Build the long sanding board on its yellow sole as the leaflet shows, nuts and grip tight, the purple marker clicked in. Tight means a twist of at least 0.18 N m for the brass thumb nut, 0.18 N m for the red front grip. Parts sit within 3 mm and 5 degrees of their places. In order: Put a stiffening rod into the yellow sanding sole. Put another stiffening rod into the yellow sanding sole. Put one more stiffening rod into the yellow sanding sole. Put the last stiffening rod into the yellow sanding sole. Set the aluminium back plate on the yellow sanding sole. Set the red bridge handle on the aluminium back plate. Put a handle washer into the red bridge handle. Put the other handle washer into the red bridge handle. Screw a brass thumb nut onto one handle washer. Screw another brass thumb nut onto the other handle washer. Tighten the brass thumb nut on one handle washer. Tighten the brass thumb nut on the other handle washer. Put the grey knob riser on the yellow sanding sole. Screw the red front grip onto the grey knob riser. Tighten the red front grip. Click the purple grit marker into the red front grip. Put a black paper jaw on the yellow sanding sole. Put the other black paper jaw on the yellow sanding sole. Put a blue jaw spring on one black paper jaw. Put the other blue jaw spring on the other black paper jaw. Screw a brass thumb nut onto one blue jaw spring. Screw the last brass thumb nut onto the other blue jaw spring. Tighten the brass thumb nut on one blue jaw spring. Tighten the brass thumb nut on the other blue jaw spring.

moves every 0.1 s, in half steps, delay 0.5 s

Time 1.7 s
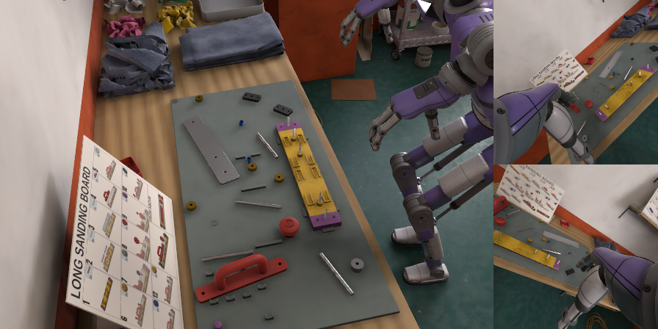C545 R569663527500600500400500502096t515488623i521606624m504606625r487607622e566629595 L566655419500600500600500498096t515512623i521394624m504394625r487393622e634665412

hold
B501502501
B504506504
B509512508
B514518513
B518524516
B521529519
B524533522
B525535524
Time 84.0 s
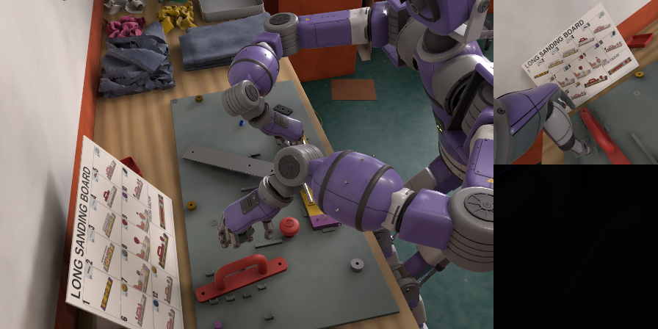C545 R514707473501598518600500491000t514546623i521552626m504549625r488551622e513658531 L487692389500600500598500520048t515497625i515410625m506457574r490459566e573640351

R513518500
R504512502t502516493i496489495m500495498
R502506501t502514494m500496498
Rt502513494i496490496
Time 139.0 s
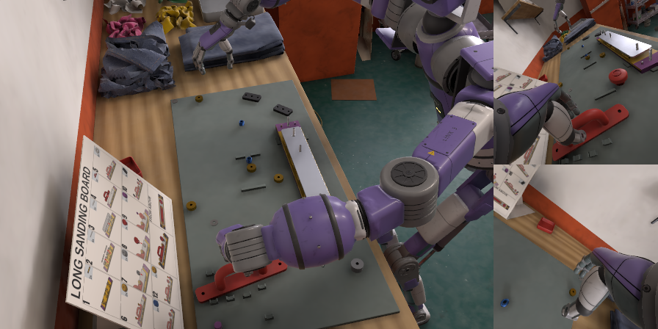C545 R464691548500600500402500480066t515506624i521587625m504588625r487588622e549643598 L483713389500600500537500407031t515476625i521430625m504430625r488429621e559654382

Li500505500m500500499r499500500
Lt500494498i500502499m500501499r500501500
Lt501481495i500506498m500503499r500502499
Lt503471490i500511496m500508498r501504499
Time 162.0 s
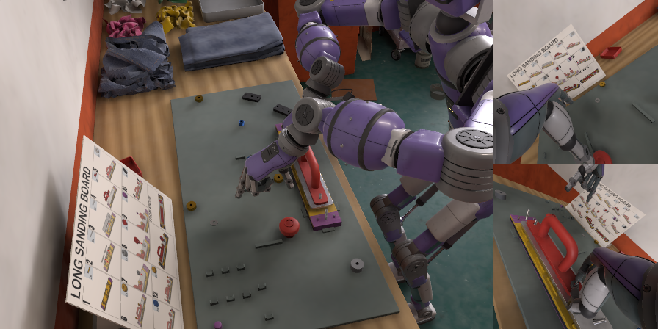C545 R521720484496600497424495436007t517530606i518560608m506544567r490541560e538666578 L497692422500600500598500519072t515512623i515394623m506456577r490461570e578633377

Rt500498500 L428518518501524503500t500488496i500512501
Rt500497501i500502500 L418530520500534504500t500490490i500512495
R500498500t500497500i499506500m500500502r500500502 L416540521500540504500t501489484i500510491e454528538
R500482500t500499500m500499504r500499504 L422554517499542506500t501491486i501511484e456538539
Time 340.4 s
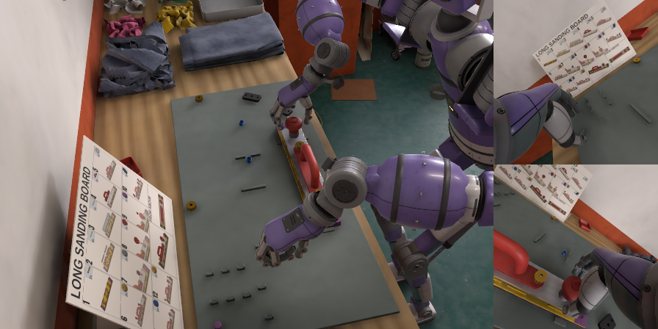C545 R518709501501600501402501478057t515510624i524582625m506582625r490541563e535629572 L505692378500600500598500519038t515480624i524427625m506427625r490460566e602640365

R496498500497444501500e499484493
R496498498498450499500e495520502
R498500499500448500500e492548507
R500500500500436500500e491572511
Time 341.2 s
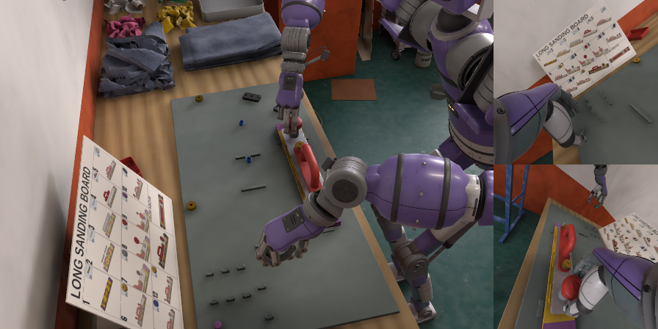C545 R518709501500600500478500402056t515511624i523582625m506582625r490540566e546627586 L505692378500600500598500519038t515480624i524427625m506427625r490460566e602639365

R501500498500386500500e445516418
R500500500500386500500
R500500500502386501500e454498404
R500500500504398502500
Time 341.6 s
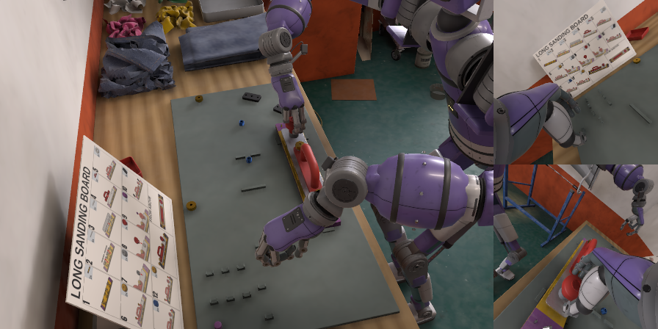C545 R519709501500600500535500406056t515511624i523582625m506582625r490540566e542641585 L505692379500600500598500519038t515480624i524427625m506427625r490460566e602640365

R500500500504440502500
R499502502502478501500
hold
hold
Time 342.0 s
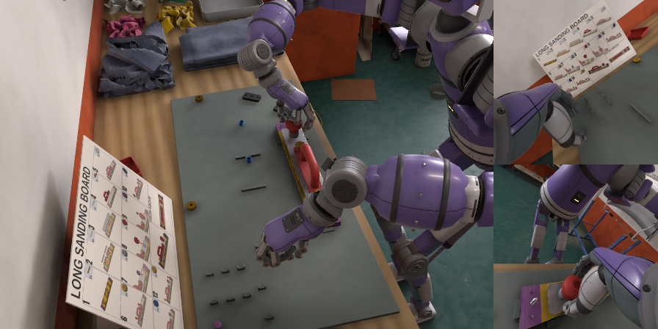C545 R519709501501600499592499461056t515511624i523582625m506582625r490540566e532645570 L505692378500600500598500519038t515480624i524427625m506427625r490460566e602640365

Rt500504500i500496500m500496500
R497500501502502501500t500505500i500495500m500495500
R497500501t500505500
Rt500504500i500495500m500496500
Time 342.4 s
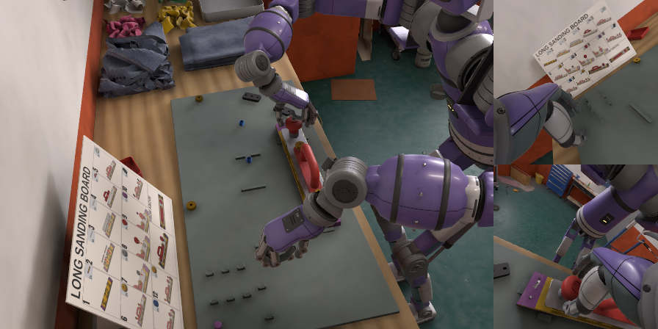C545 R519709501501600499600499498056t515511624i523582625m506582625r490540566e528645559 L505692378500600500598500519038t515480624i524427625m506427625r490460566e602640365

R500500500499502502500t500504500i500495500m500496500
R500500500499504502500t500504500i500495500m500496500
R500500500500510500500t500499500i501500500m500496500
R498502499500522500500t500504500i500498500m500499500
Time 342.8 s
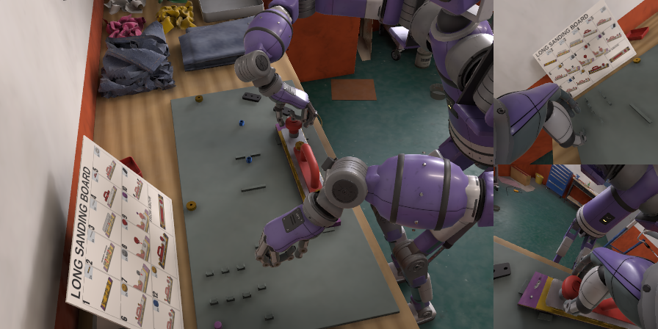C545 R519709501500600500600500497049t515514624i523578625m506578625r490540566e528645559 L505692378500600500598500519038t515480624i524427625m506427625r490460566e602640365

R498502499500556500500t501511498i499495499m500496499r500500498e515498540
R498500499500592500500t502517497i499491498m500494498r500500497
R500500500500610500500t502517497i499490498m500492498e543494588
R500500500498614499500t501517497i499489498m500491498r500500497
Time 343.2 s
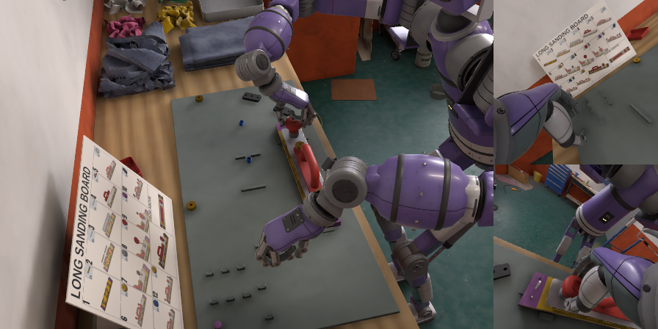C545 R519709501500600500600500495043t515517625i524574626m506575625r490540566e528645560 L505692378500600500598500519038t515480624i524427625m506427625r490460566e602640365

R498500499497614501500t502517497r500500497e555486582
R497500501499610502500
R497500501499598502500r500500497e543468550
R497502501498584499500
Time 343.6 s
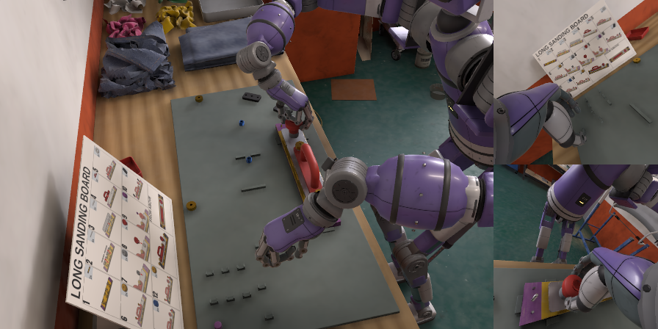C545 R518709501500600501586501449040t515519624i524574625m506574625r490540564e531645568 L505692378500600500598500519038t515480624i524427625m506427625r490460566e602640365

R497502501498576499500r500501497
R497502501500572500500e519484517
R500502500500570500500e514512517
R500502500500570500500r500501498e510536516 Le501502498
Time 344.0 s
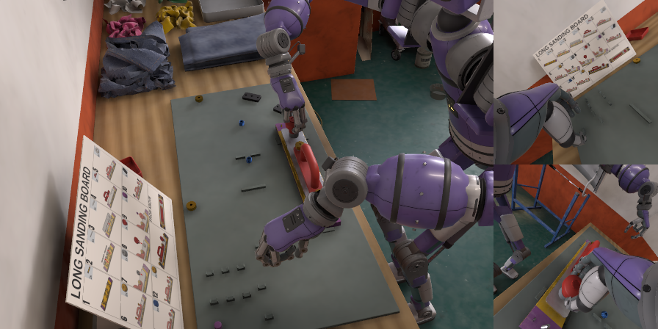C545 R518709501500600501524501403040t515519624i525574625m506574625r490540561e541642584 L505692378500600500598500519038t515480624i524427625m506427625r490460566e602640365

R497502501500574500500
R497502501500584500500
R497502501499592502500
R497502501501600503500
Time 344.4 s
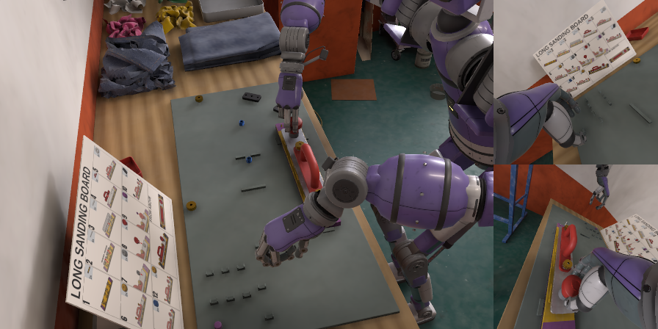C545 R518709501500600501470501405040t516519624i525574625m506573625r490541557e547636590 L505692378500600500598500519038t515480624i524427625m506427625r490460566e602640365

R497502501502612501500
R497502501500614500500e430514398
R497502501502616501500
R497502501503612499500e445492389
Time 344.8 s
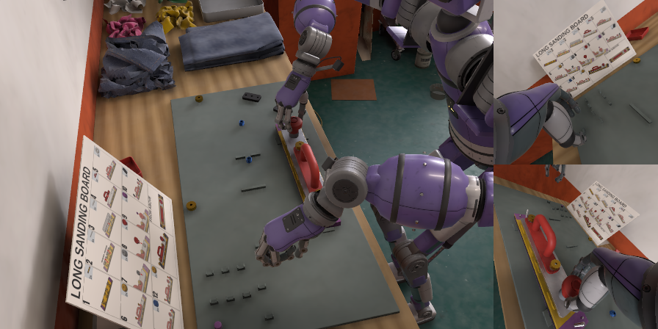C545 R518709501501600500424501435040t515518624i524573625m506573625r490542556e547642591 L505692378500600500598500519038t515480624i524427625m506427625r490460566e602640365

R499502502503614499500e456458385
R499502502504614500500e469434389
R499502502504604500500e483434407
R499502502503566499500
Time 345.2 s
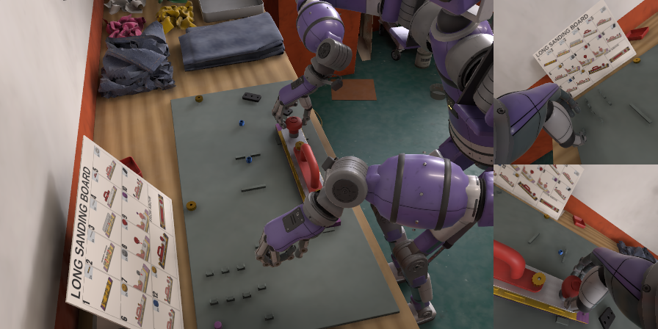C545 R518709501500600498400500508040t515518625i524572625m506572625r490542556e535646576 L505692378500600500598500519038t515480624i524427625m506427625r490460566e602640365

R499502502503526499500t504519496m500494498r500501500
hold
hold
R499502502501498498500t503514498i499495499m500496499e501488494
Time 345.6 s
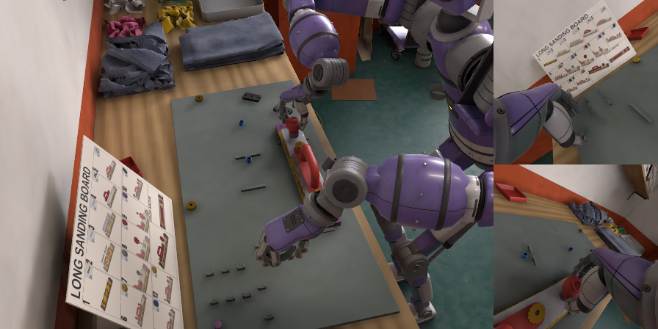C545 R518709501500600499438501578040t514517624i524572625m506572625r490542556e527640554 L505692378500600500598500519038t515480624i524427625m506427625r490460566e602640365

R499502502501496498500t501504500i500498500m500499500e502482495
R499502502501492498500t500499500i500501500m500501500e503480493
R500502500501480498500t500499500i500501500m500502500e504480495
R498502499501448498500t500499500i500502500m500502500
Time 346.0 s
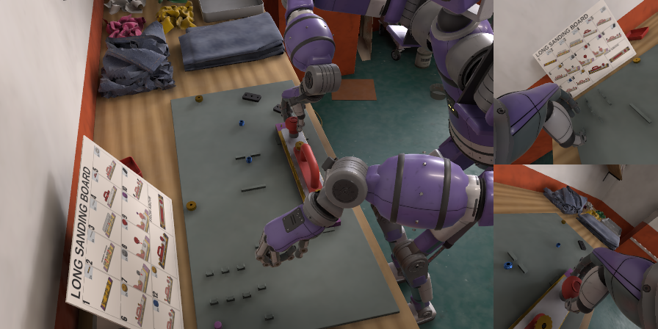C545 R518709501499600499454500589040t514517624i524572625m506572625r490543556e526635548 L505692378500600500598500519038t515480624i524427625m506427625r490460566e602640365

R498500499500414500500t499498500i500503500m500503500
R499500502500396500500t499495500i500508500m500507500r500499502
R502500501500394500500t500494500i500508500m500507500r500499505
R500500500500394500500t501497500r500499505e536490594
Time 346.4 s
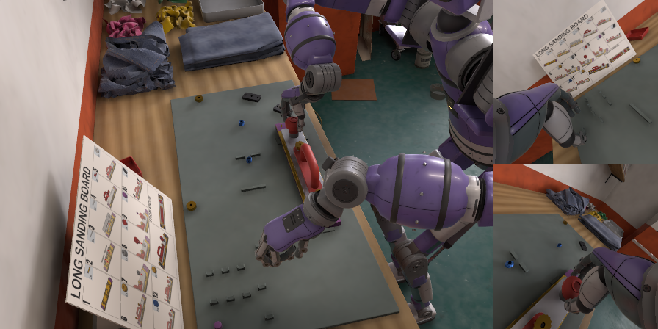C545 R518709502500600499450500587043t514515624i524572625m506573625r490543556e526632547 L505692378500600500598500519038t515480624i524427625m506427625r490460566e602640365

R501500498500394500500t501500500r500499505e546508607
R501498498500392500500t501502500m500501500r500499505e557530616
R502500501500394500500r500499505e563544612
R499500502497396501500
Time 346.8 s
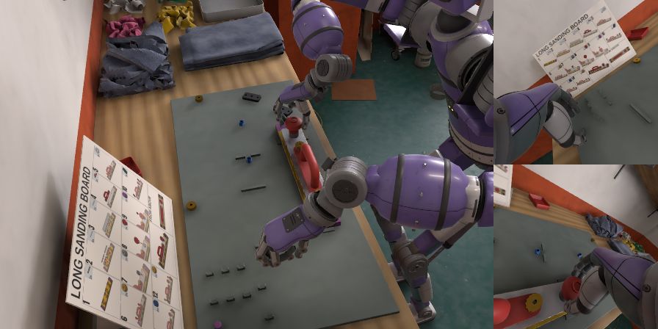C545 R518710501500600500409500543052t514512625i524578625m506578625r490542557e529629555 L505692378500600500598500519038t515480624i524427625m506427625r490460566e602640365

R500500500498402499500
R500498500498416499500
R498498499497432501500e511466501
R498498499498442499500e501466489
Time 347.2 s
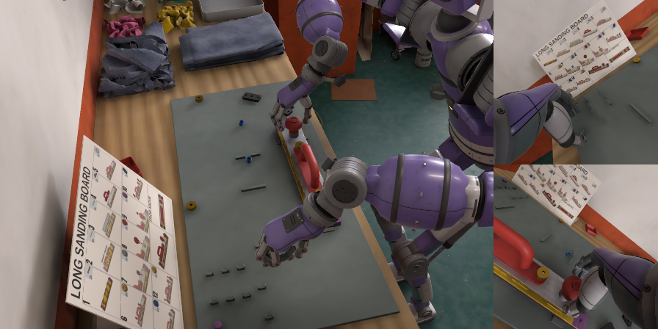C545 R518710501501600501405501468056t515510625i524582625m506582625r490541563e537631576 L505692378500600500598500519038t515480624i524427625m506427625r490460566e602640365

R496498498498446499500e496494494
R496500498500446500500e497530507
R498500499500442500500e492554507
R502500501500440500500e489560504
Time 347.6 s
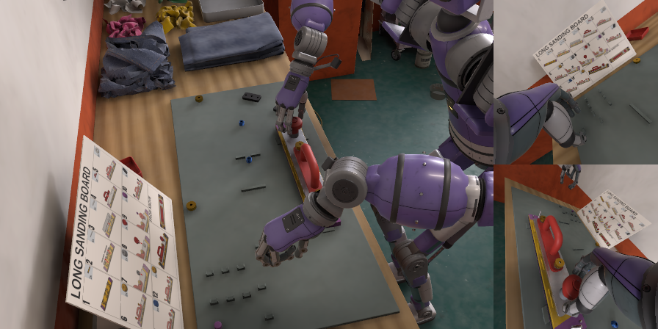C545 R519710501500600501445501416056t515511625i524582625m506582625r490541566e546632588 L505692378500600500598500519038t515480624i524427625m506427625r490460566e602640365

R502500501498430499500
R502502501500410500500
R501498498500398500500
R503500499500394500500
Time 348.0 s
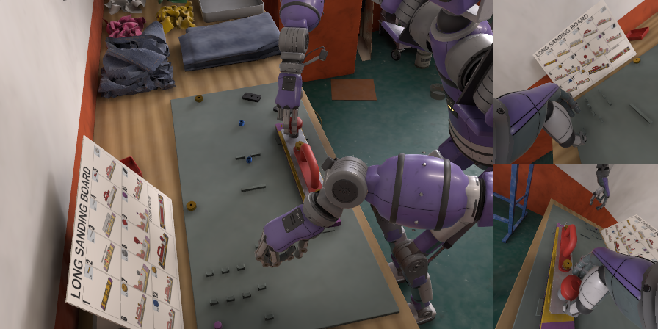C545 R518710501500600501482501402056t515511625i524582625m506582625r490541566e546631588 L505692378500600500598500519038t515480624i524427625m506427625r490460566e602640365

R503500499500392500500e447510419
R500502500500392500500
R500500500502418501500
R500502500502458501500
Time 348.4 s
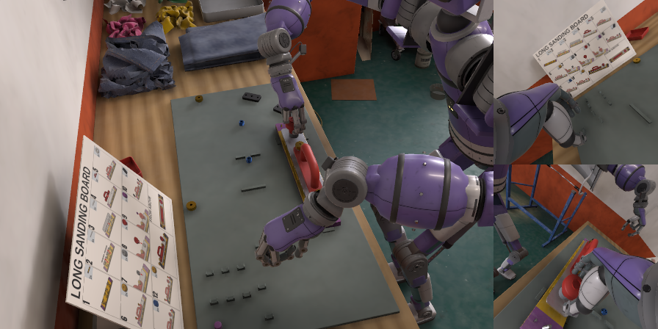C545 R518709501500600500537500407056t515511625i524582625m506582625r490541566e542641585 L505692379500600500598500519038t515480624i524427625m506427625r490460566e602640365

R499500502502488501500
hold
hold
R500502500t500505500i500495500m500495500
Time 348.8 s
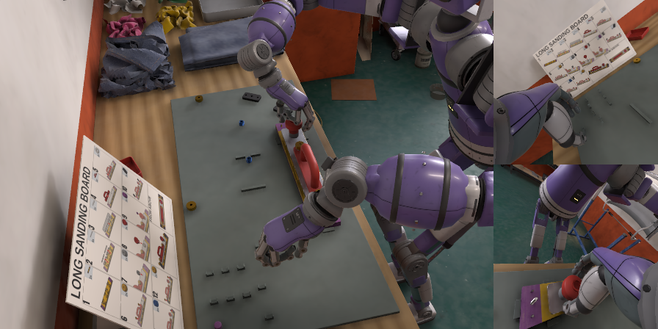C545 R519709501500600499591499458056t515511625i524582625m506582625r490541566e532645570 L505692378500600500598500519038t515480624i524427625m506427625r490460566e602640365

R502502501
Rt500505500i500495500
R500500500500502500500t500504500i500495500m500496500
Rt500504500i500495500m500496500
R500500500500504500500t500499500i500495500m500496500
